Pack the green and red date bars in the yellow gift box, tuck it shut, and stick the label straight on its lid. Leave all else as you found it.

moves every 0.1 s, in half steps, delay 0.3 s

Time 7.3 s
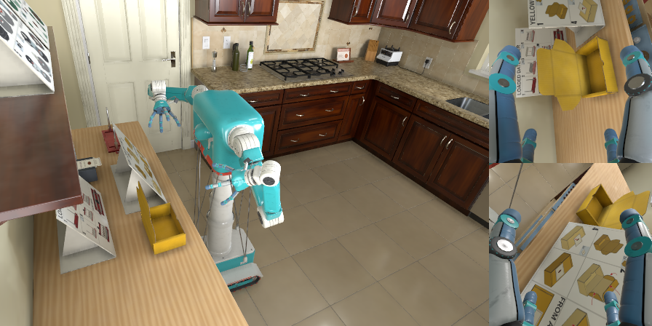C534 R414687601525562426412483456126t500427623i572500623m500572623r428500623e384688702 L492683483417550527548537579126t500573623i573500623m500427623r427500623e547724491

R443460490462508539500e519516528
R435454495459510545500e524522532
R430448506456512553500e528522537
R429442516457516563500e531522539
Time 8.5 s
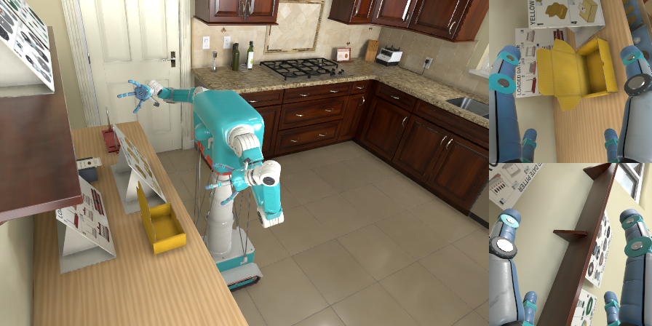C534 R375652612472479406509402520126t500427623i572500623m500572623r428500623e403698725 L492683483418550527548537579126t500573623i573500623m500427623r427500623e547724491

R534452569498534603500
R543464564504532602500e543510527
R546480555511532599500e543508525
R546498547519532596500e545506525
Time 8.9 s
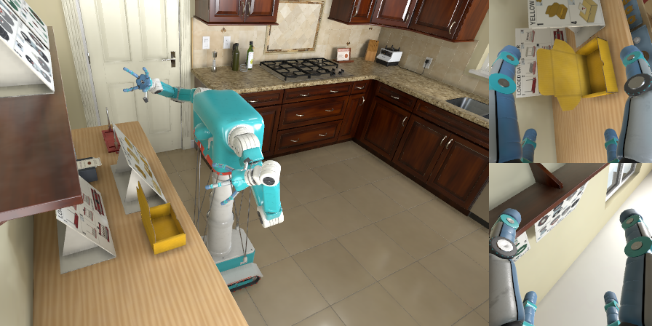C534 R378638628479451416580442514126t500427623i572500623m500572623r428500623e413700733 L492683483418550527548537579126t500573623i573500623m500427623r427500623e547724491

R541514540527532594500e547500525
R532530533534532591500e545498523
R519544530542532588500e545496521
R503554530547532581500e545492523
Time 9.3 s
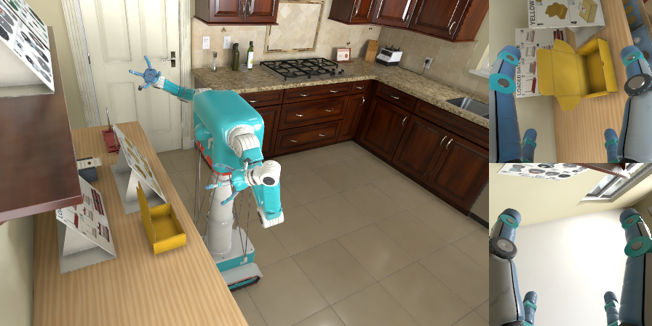C534 R388636640496452412598513489126t500427623i572500623m500572623r428500623e424700739 L492683483418550527548537579126t500573623i573500623m500427623r427500623e547724491

R490562535553532575500e545488521
R479564545558532566500e542488517
R468562554561532560500e540484518
R461558565562532553500e540480518
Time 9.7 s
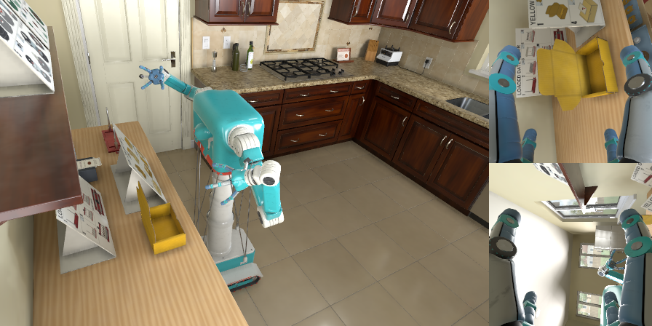C534 R391647646495482402565574483126t500427623i572500623m500572623r428500623e434698744 L492683483418550527548537579126t500573623i573500623m500427623r427500623e547724491

R458552575563532545500e540480516
R457544583563534537500e536480512
R462534589560532531500e531480511
R466524594557530526500e531480511
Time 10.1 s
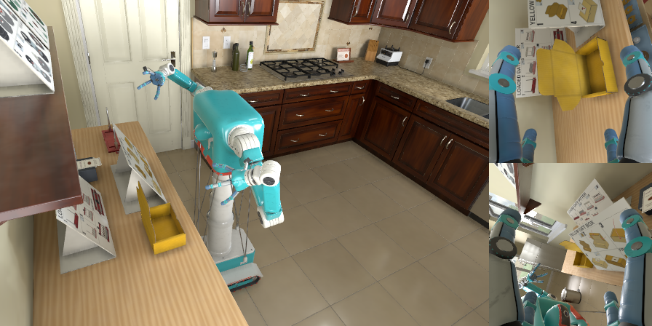C534 R383662659470521407525596514126t500427623i572500623m500572623r428500623e443695747 L492683483418550527548537579126t500573623i573500623m500427623r427500623e547724491

R470514594553530520500e527478509
R478506589546528517500e525482507
R483500584542526513500e525482507
R491496578537524510500
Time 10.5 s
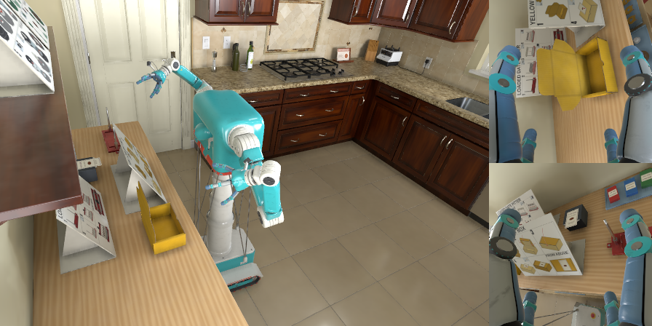C534 R375670680442547434512585551126t500427623i572500623m500572623r428500623e449691750 L492683483417550527548537579126t500573623i573500623m500427623r427500623e547724491

R495492567531520509500
R496492557527518507500
R499492544521516504500
R500492532514510502500
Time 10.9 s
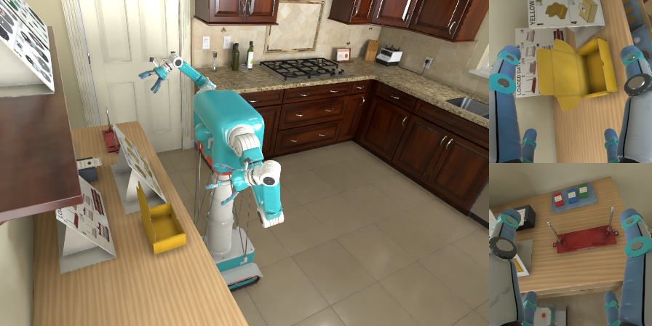C534 R371670699427557463516568572126t500427623i572500623m500572623r428500623e454687751 L492683483417550527548537579126t500573623i573500623m500427623r427500623e547724491

R500494520508506501500
hold
hold
hold
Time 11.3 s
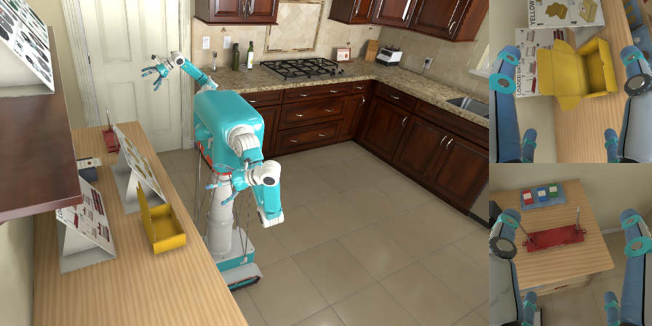C534 R371669708422559478521558579126t500427623i572500623m500572623r428500623e456686751 L492683483417550527548537579126t500573623i573500623m500427623r427500623e547724491

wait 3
R500496500
hold
hold
Rt500502500i499500500m500499500r501500500 L500496500514492496500t500498500i498500500m500502500r502500500e531490511
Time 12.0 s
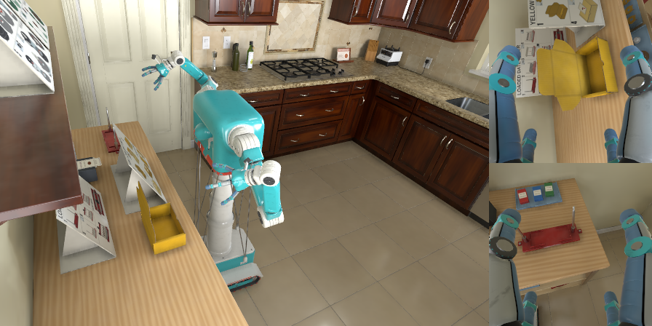C534 R371669709422559479522557579126t500427623i572500623m500572623r428500623e456686751 L492683483417550527548537579126t500573623i573500623m500427623r427500623e547724491

Rt500510500i490500500m500490500r510500500 L500496500531480490500t500490500i490500500m500510500r510500500e571474524
Rt500512500i488500500m500488500r512500500 L502498500556466482500t500488500i488500500m500512500r512500500e607452538
Rt500511500i489500500m500489500r511500500 L502498500576454475500t500489500i489500500m500511500r511500500e599446537
Rt500507499i490500499m500490499r510500499 L502498500585448472500t500493500i489500500m500511500r511500500
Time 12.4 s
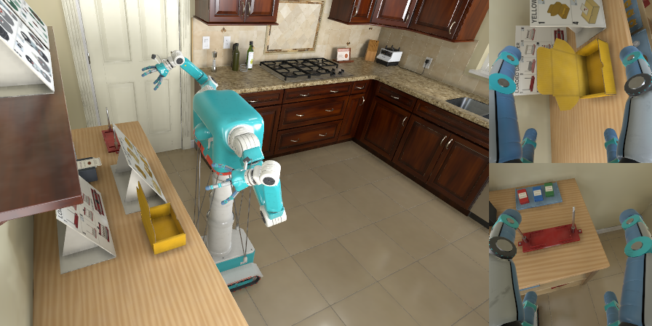C534 R370668709422559479522557579126t500431624i570500624m500570624r430500624e456685751 L492683483417550527544526586125t500569623i569500624m500431624r431500624e555721494

Rt500506500i491500500m500491500r509500500 L498498498582448475500t500494500i491500500m500509500r509500500
Rt500505500i496500500m500496500r504500500 L495492489554454482500t500495500i496500500m500504500r504500500
Rt500504500 L492484481521460490500t500495500i497500500m500503500r503500500
Rt500503501i487500500m500487500r513500500 L491480475507464493500t500498501i489500500m500511500r511500500
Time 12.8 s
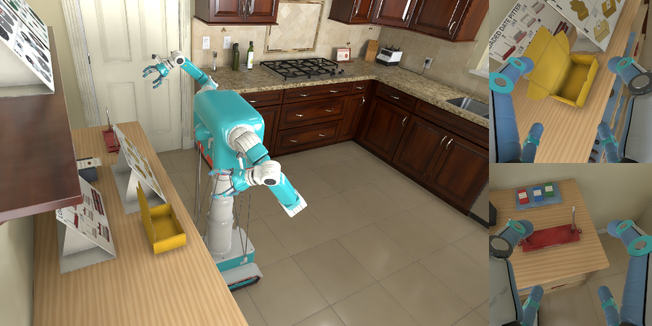C534 R371668709422559479522557579099t500443623i555500623m500555623r445500623e456686751 L492683483417549527508464593099t500557624i555500624m500445624r445500624e571711500

Rt500498500i498500500m500498500r502500500 L491480473506466495500t500502500i498500500m500502500r502500500
Rt500501500i496500500m500496500r504500500 L491480471504464498500t500499500i496500500m500504500r504500500
Rt500502499i504500499m500504499r496500499 L491478473502464500500t500498499i504500500m500496500r496500500e514474502
L493476475502464500500
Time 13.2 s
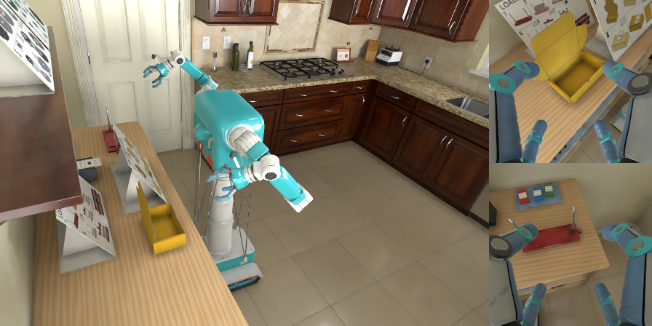C534 R371668709422559479522557579088t500447624i548500624m500548624r452500624e456686751 L490679477415553509480453586088t500554624i548500624m500452624r452500624e575705500

L493474473502464502500
Ri501500500m500501500r499500500 L493472473500466504500
L495470472500464504500
L493468473499464506500e496482486
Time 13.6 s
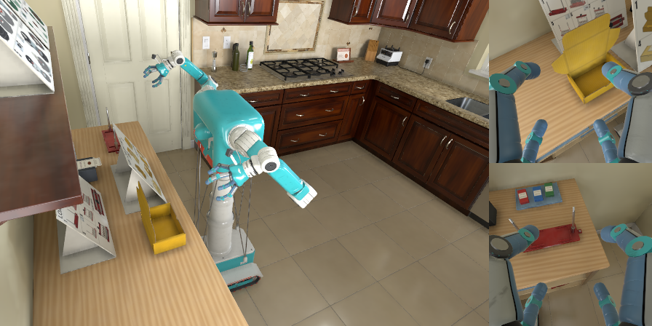C534 R371668709422559479522557579089t500449623i551500623m500551623r449500623e456685751 L488674471416553487458451576090t500552623i551500624m500449624r449500624e577699500

L493466475497466508500e492486485
L493462475495466511500
L494462479495468511500
L497476488497480506500
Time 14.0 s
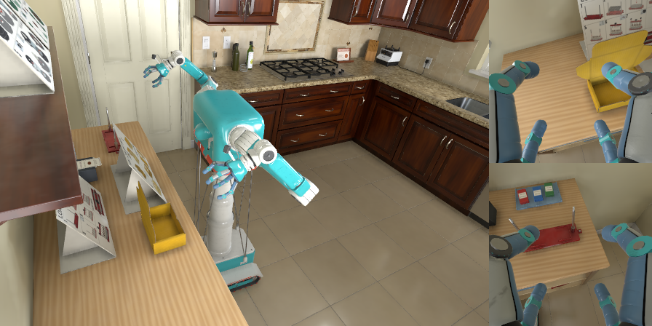C534 R371668709422559479522557579090t500449623i552500623m500552623r448500623e456686751 L487668464420549465441449563090t500552623i552500624m500448624r448500624e577694497

hold
hold
hold
hold
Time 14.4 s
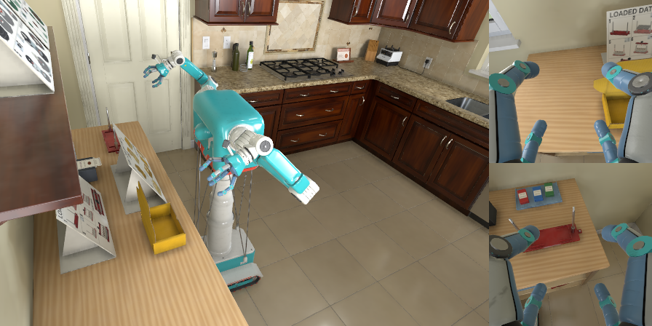C534 R371668709422559479522557579090t500449623i552500623m500552623r448500623e456685751 L486663461424544452435447555090t500552623i552500624m500448624r448500624e576691495

B497500495
L500498500 B492500487
B486500476
R508496503 B480500466
L502496502 B474500457
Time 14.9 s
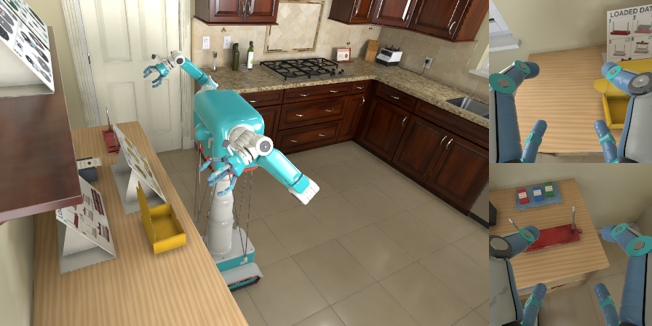C534 R372669710422559480523557579090t500449623i552500623m500552623r448500623e459685752 L485663461424544452435448555090t500552623i552500624m500448624r448500624e577691495

R502498502 B469500447
B465500438
L502498500 B462500430
R502498501 L500498500 B457501420
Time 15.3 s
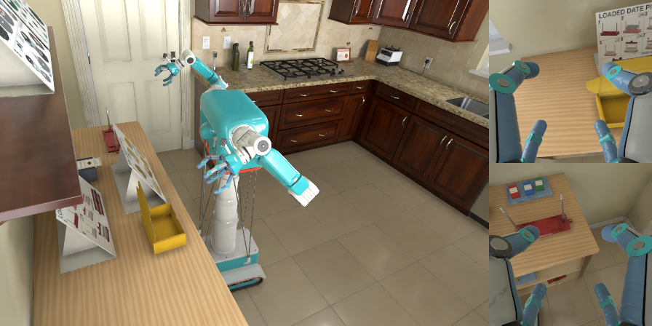C534 R391668724420559487530557576090t500449623i552500623m500552623r448500623e485686758 L481663466420544459440448561090t500552623i552500624m500448624r448500624e574690490

L501498502500502500500 B455501414
B452502408
L499498498 B450503402
R504496498 B450502402
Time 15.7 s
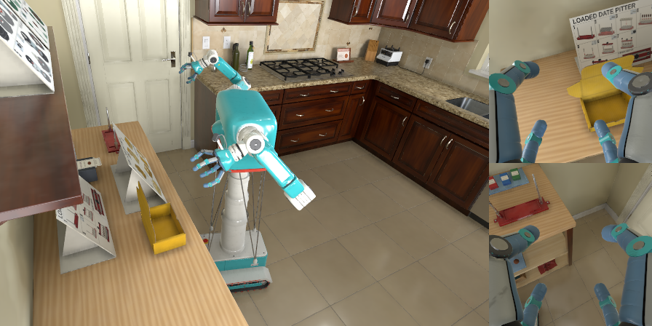C534 R429669746419559501542557570090t500449623i552500623m500552623r448500623e529686763 L473663476414544474452448570090t500552623i552500624m500448624r448500624e568690483

L497498502 B449504400
B449505402
B451504407
B453504409
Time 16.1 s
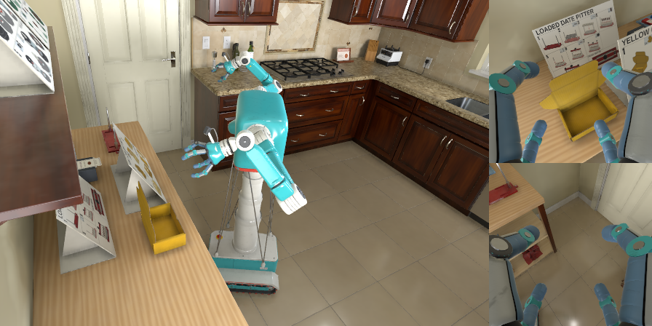C534 R483669764422559519557557558090t500449623i552500623m500552623r448500623e585686758 L462663492410544495470448580090t500552623i552500624m500448624r448500624e556690476

B455506416
B459506425
L499500494 B463506434
R496498502 B467506444
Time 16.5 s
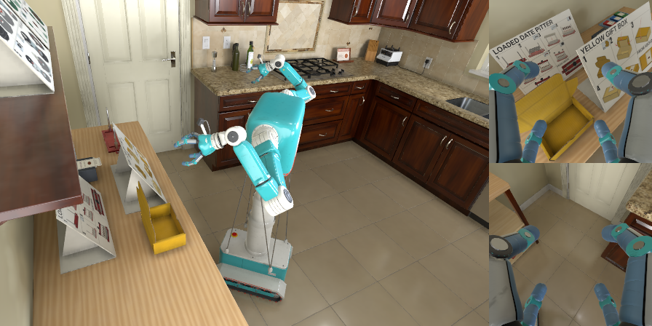C534 R540669771428559537570557543090t500449623i552500623m500552623r448500623e636686740 L455663511412544517490448585090t500552623i552500624m500448624r448500624e543690473

R495500504 L499498502 B471507459
B478507474
R494498499 L499500497 B484506485
L498498504500498500500 B490507494
